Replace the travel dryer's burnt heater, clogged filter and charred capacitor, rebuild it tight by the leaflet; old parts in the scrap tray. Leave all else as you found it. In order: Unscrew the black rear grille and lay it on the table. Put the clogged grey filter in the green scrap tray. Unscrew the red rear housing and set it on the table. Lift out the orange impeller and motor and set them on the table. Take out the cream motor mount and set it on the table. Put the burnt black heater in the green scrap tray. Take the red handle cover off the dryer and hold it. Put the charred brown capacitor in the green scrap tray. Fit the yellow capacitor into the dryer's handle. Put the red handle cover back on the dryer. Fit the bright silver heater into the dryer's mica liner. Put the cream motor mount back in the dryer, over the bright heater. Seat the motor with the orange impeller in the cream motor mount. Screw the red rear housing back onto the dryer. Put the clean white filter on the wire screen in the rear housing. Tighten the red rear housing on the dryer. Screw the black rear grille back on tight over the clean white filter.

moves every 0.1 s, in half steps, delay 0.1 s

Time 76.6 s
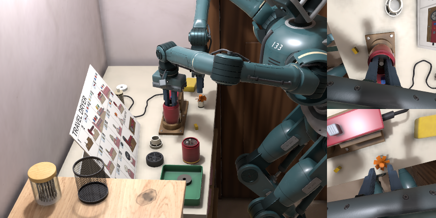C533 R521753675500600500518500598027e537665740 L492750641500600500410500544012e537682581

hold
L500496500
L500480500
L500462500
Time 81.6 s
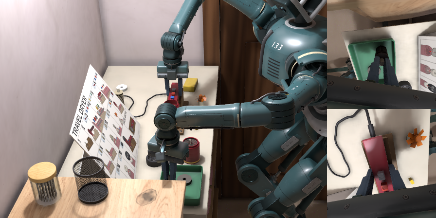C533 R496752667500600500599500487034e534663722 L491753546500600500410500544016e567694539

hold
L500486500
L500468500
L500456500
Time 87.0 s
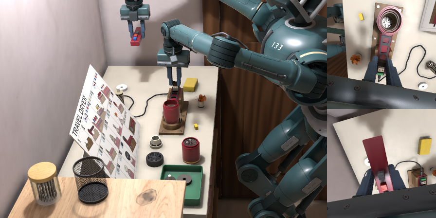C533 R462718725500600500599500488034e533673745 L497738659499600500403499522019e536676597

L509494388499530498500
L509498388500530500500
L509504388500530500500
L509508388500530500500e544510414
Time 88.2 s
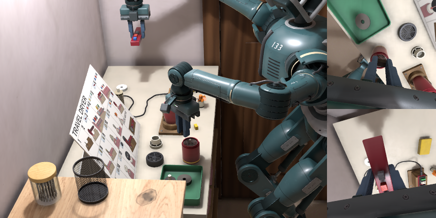C533 R462718725500600500599500488034e533673745 L503743585500600501438499578019e564688543

L508530393498528501500e548524466
L507534395498528501500e545522473
L507540402498526501500
L505544412498522501500
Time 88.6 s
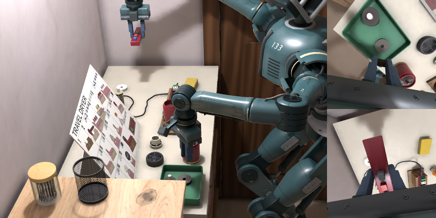C533 R462718725500600500599500488034e533673744 L505750561500600500456500590019e574693535

L503546439498516501500
L501540464500510500500
L500522487
L500508496
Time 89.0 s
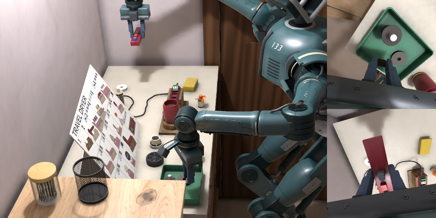C533 R462718725500600500599500488034e533674744 L505759550500600500466500594019e579698532

hold
hold
L500518496
L498538492
L497550495
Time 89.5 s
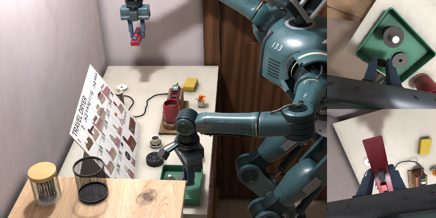C533 R462718725500600500599500488034e533674744 L505761549500600500466500594019e579699532

L499548498
L500528500
L500508500501500502510
L500504500500500500508
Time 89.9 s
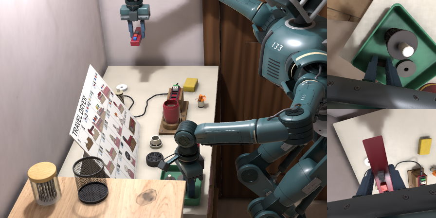C533 R462718725500600500599500488034e533674744 L505770548500600500466500594019e578701532

L500500500
L498496501
L498492501
L500472500
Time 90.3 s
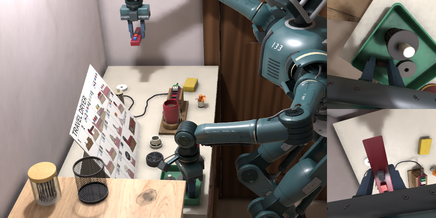C533 R462718725500600500599500488034e533674744 L505770548500600500466500594027e578702532

L501448502500500500504
L501428511
L503418525e502472504
L507422548e496468506
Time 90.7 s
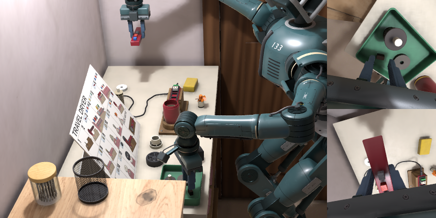C533 R462718725500600500599500488034e533674744 L505760549500600500466500594031e579699532

L508436569500502500500
L509454591
L510470608
L512486616499502498500
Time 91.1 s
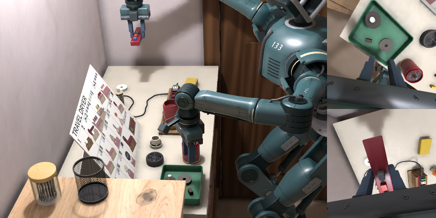C533 R462718725500600500599500488034e533673745 L507746564499600500467500594031e576693534

L514498619e454476530
L513510618502502499500e451476536
L513516618e448480540
L512524616502502499500e442484547
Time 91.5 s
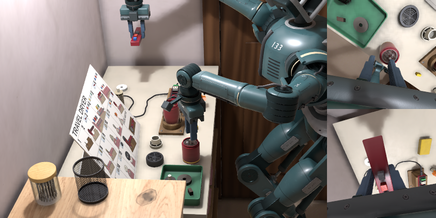C533 R462718725500600500599500488034e533673744 L509744586500600499468501595031e567688541

L512528616
L511534614
L511538609502502499500
L510544606
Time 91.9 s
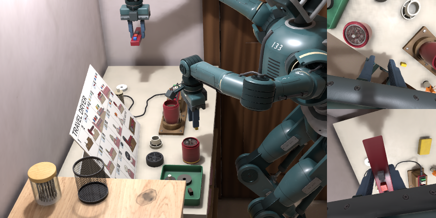C533 R462718725500600500599500488034e533673744 L511751615500600499469500595031e553686553

L507548596
L507546572
L504540542
L502524519
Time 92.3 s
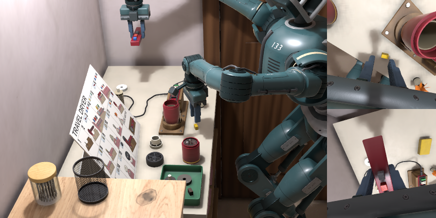C533 R462718726500600500599500488034e533673744 L513761636500600500470500595031e541688567

L501506506500502500500
hold
hold
L497500499
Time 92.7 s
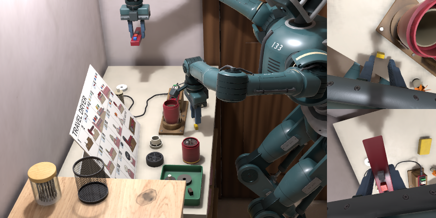C533 R462718725500600500599500488034e533673744 L514764638500600500471500596031e539690570

Le501494502
hold
hold
L503514497
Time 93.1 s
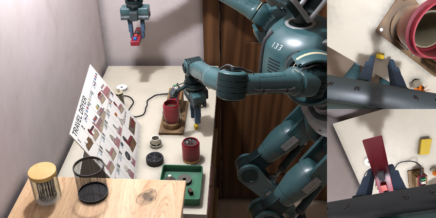C533 R462718725500600500599500488034e533673744 L513764638500600500471500596031e539689570

L504528494
L503532497
L502528499500502500483
L500516500
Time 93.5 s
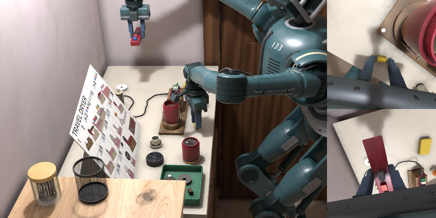C533 R462718725500600500599500488034e533673744 L514769638500600500471500596031e539691570

L500506500
hold
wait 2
L502496499
L500478500
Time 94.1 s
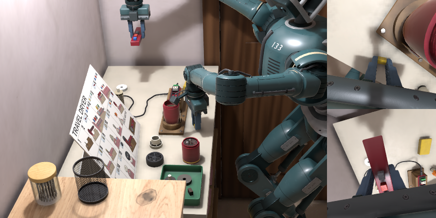C533 R462718725500600500599500488034e533673744 L514770638500600500472500596019e538692570

L499456503500502500500
L493432510500516500500
L490418520500536500500
L481420535500558500500
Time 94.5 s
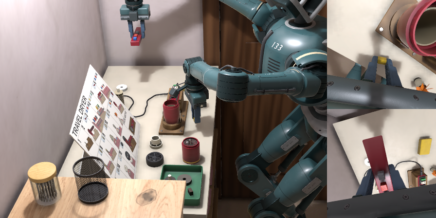C533 R462718725500600500599500488034e533673744 L513761638500600500477500597019e540688570

L475432545500576500500
L469446552501588502500e482488552
L469460556501594502500
L469470556499598503500
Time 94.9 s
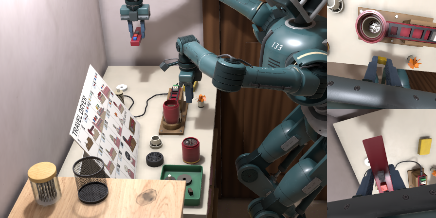C533 R462718725500600500599500488034e533673744 L508746648500600500530500595019e537684578

L469478556499598503500
L469486556501598502500
L471496556501594502500
L471506551501588502500
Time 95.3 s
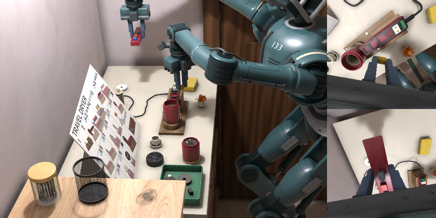C533 R462718725500600500599500488034e533673744 L502741660501600500587500550019e533686592

L475512545501578502500
L482520533501556502500
L490526520501534502500
L493518510501518502500
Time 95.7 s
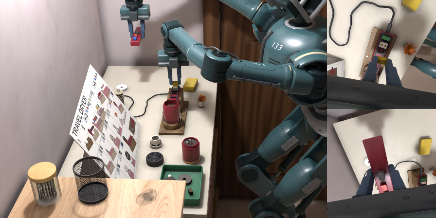C533 R462718725500600500599500488034e533673744 L496743670501600500600499496019e530691603

hold
hold
hold
L500514500
